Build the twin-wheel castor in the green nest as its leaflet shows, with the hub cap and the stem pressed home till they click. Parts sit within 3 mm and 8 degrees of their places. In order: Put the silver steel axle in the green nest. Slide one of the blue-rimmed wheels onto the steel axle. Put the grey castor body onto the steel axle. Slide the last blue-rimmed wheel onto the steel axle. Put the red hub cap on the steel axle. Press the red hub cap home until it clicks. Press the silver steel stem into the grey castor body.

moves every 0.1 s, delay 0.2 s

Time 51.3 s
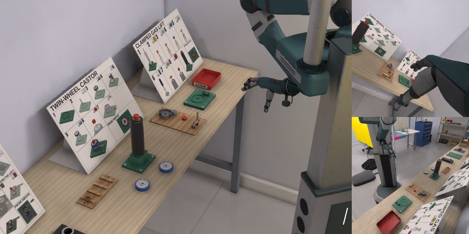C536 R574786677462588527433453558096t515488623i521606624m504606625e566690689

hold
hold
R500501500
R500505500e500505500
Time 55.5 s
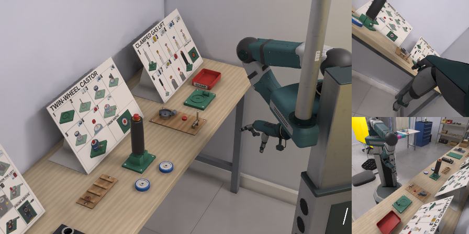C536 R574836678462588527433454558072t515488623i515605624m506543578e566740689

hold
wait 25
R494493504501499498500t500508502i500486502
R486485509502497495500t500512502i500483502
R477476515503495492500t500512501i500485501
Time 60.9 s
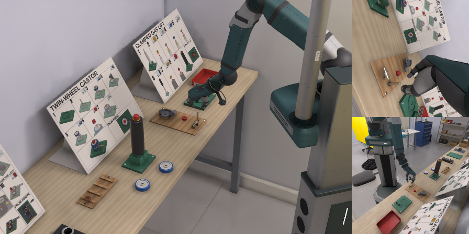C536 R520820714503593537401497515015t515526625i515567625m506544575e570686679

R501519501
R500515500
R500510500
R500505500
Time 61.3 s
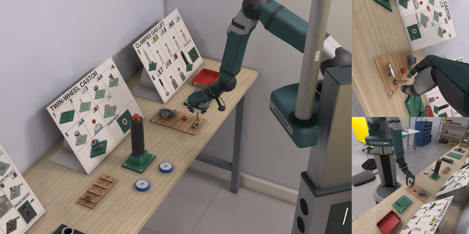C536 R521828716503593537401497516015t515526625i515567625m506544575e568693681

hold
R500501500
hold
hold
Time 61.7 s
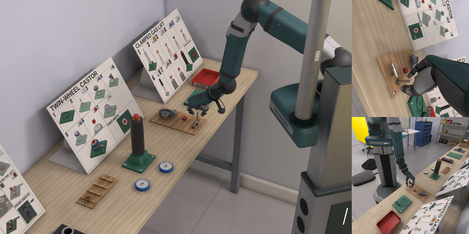C536 R520830716503593537401497516015t515526625i515567625m506544575e567696682

Rt500506500i500495500
hold
Rt500506500i500495500
Rt499506500i500495500
Rt499505500i500495500
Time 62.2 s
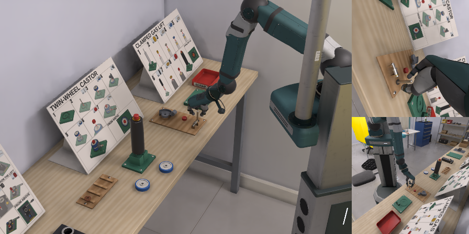C536 R520830716503593537401497516009t516530625i516564626m506544575e567696682

Rt500506500i501494500
Rt500506500i501494500
Rt500506500i501494500
Rt500504498i500496498m500500499
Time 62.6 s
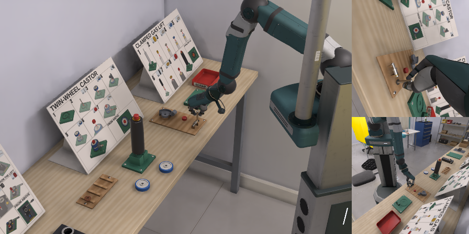C536 R520830716503593537401497516000t515536625i516558626m506544575e567696682

Rt501508497i501492497m500500497
R500499500t501509496i501492496
R500491500t501510497i501491497m500500497
R501483503m500500497
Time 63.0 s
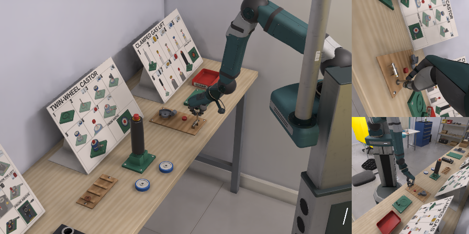C536 R520830716503593537401497516000t515537625i516556626m506544574e567696682

R501479515500503500500m500500497
R501479530500505500500
R502485543500507500500m500500497
R503493550500508500500
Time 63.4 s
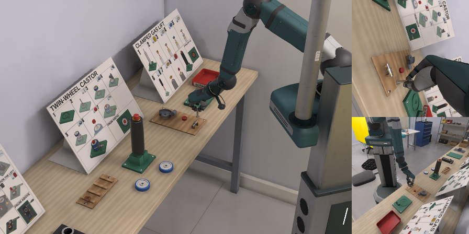C536 R521824718503593537402497518000t515538625i516556626m506544570e569691682

R503498553500508500500
R503500553500508500500m500500497
R503502547500507500500
R503505539500505500500
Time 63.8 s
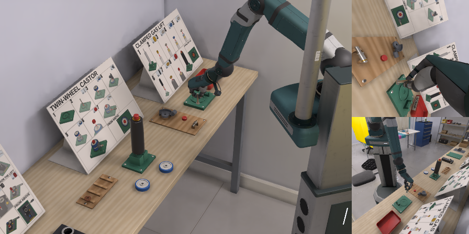C536 R521821738508593536404497528000t515538625i516556626m506544567e574692689

R502509525501503500500t502509497m500501498
R502511513
R501510504
R500505501
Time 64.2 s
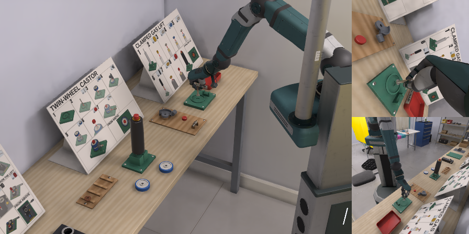C536 R522823754511593536407497536000t515538625i516556626m506544564e576698695

R501503499
hold
R500500500
hold
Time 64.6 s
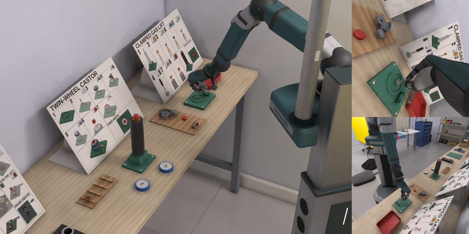C536 R522826755511593536407497536000t515538625i516556626m506545563e576701696

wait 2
R501501500501501502500
R502502500502502504500
R502505500
R500508500
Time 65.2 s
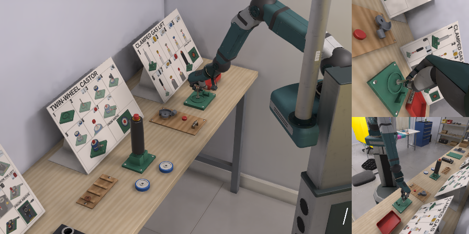C536 R522826755510593537407495536000t515538625i516556626m506545563e576701696

R500508500
R500505500
R500502500
R500501500500500501500
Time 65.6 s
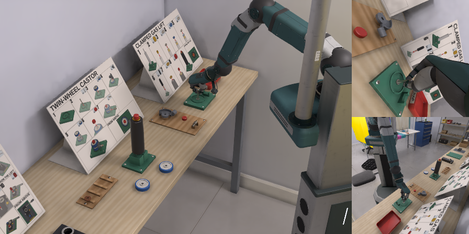C536 R522829755508592537407493537000t515538625i516556626m506545563e576704697

hold
R501500500500500500500
Rt501507498i501493498
R500500500t500502499i500498499
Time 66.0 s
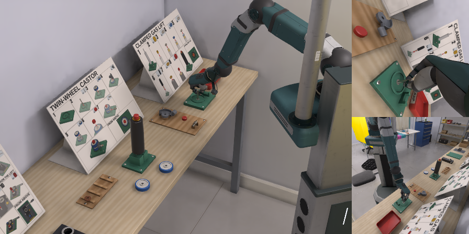C536 R522829755507592538408492538000t515538625i516556626m506545563e576704697

Rt500499500i500501500
R500499500t500497500i500503500
R500497500t500495500i499505500
R500491499t500483500i499516499m500498503
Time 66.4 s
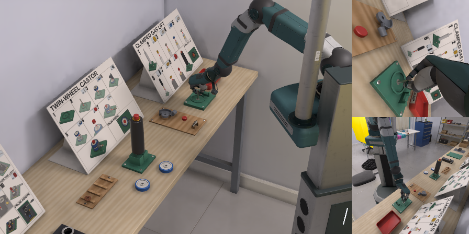C536 R522829755508592538408492537000t515537625i516557626m506545563e576704697

R499485496t500474500i499525500m500499503
R495483484500497500500t500473500i499526500m500499507
R491485470500495499500i500517500m500500506
R487490458500492499500m500500506
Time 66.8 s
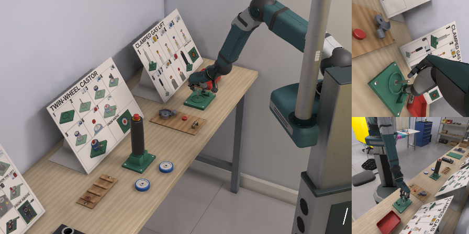C536 R522826754507592538408492537022t515522625i515573626m506544565e576701696

R486494452500491499500m500500504
R485497449500490499500
R484498448499490499500
R483499448499490499500
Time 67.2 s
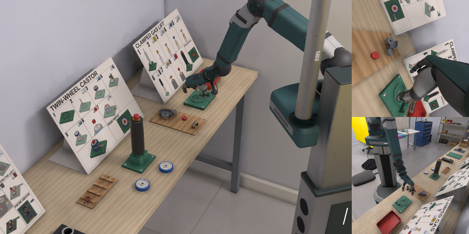C536 R518821738504592539404493527048t515504625i515589626m506544573e573694689

R483500448500489499500
R484500448500489499500
R484500448500489499500
R484500447499489499500
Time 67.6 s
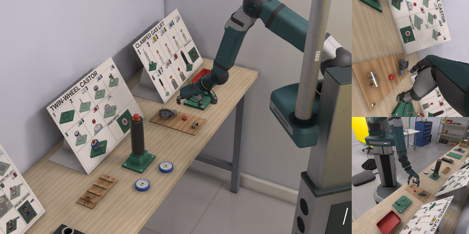C536 R511821717500592539401495512048t515504625i515589626m506544574e567690679

R484500447499489499500
R484500447500488499500
R483500447500488499500
R484500447500488499500
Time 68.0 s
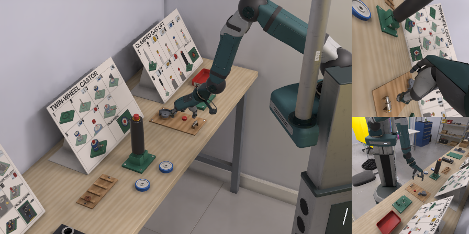C536 R504821695495592538400496496048t515504625i515589626m506544574e562688668

R484500446500488499500
R484500447500488499500
R484501447500489499500
R484502447500489499500
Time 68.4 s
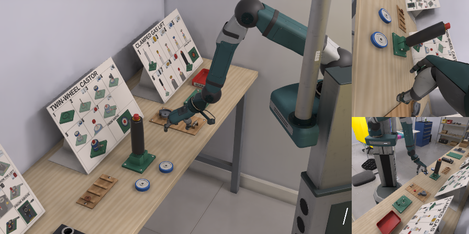C536 R498821673490592538402498479048t515504625i515589626m506544574e558688656

R485503448500489499500
R487504454500490500500
R490505463500493500500
R494510477500496500500
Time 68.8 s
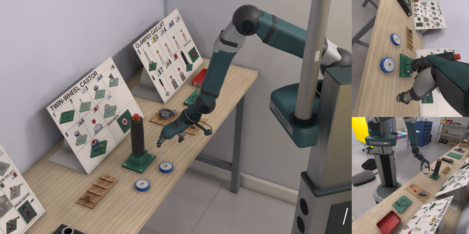C536 R491821652485592536407500463048t515504625i515589626m506544574e556689644

R497513488500498500500
R499511495
R500506498
hold
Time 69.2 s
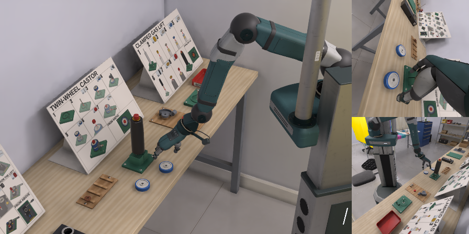C536 R488825642483592535410500456048t515504625i515589626m506544574e553693638

hold
hold
R501506498500500500500
R501513497
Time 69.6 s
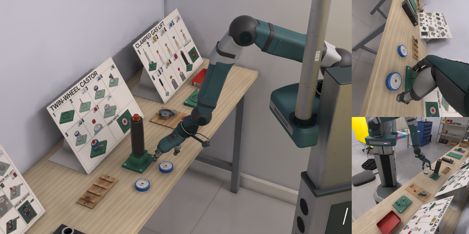C536 R488827641483592535410500456048t515504625i515589626m506544574e553695638

R501518497
R500519499500500500500
R501517499
R501513500
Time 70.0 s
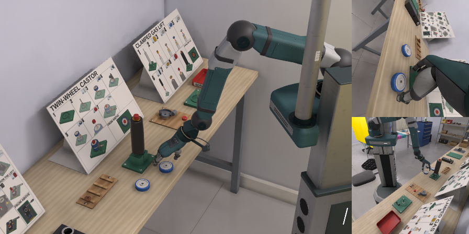C536 R488833640483592535411500455048t515504625i515589626m506544574e551699638

R500508500
R500504500
hold
hold
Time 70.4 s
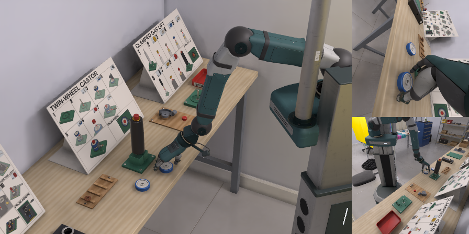C536 R488838640483592535411500455048t515504625i515589626m506544574e550704638

R500500500
hold
Rt500503500i500497500
hold
Rt500503500i500497500
Rt500503500i500497500
Rt500503500i500497500
Rt500503500i500496500
Rt500503500i500496500
Ri500496500
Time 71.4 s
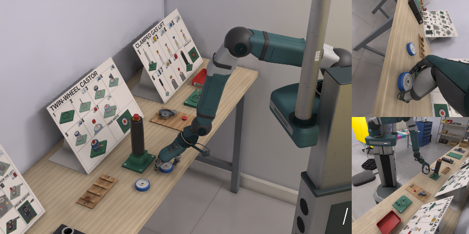C536 R488838640483592535411500455041t515508625i515584626m506544574e550704638

Rt500503500i500496500
Rt500503500i500495500
Rt500503500i500495500
Rt500500499i500499500
Rt501505499i501495499m500500499
Rt501511499i501490498m500500497
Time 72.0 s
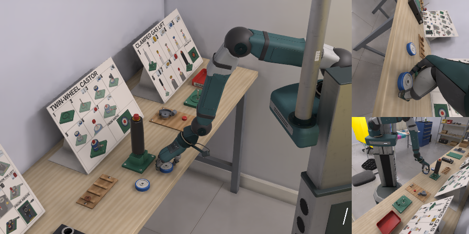C536 R488838640483592535411500455034t515511625i515578626m506544574e550704638

R500498500t501513499i502487498
R500490500i501488498m500500497
R501480501t500515499i501486498m500500497
R503466508500502500500m500500497
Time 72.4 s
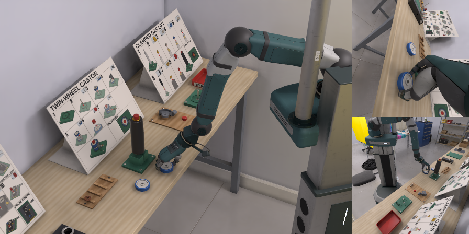C536 R488838640483592535411500455033t515512624i515577625m506544571e550704638

R505458517500504500500m500500497
R509460530500506500500
R512468541500508500500t501514498m500500497
R514479548500510499500
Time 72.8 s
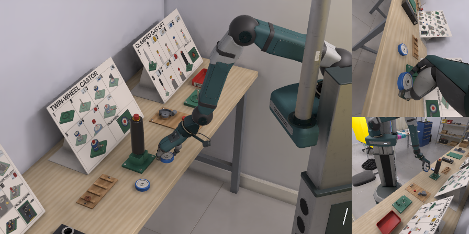C536 R489825643483592535409500458032t515513624i515577625m506544568e554693639

R515487553500511499500m500500497
R515494555500511500500
R515497556500511500500
R516499556500512500500m500501499
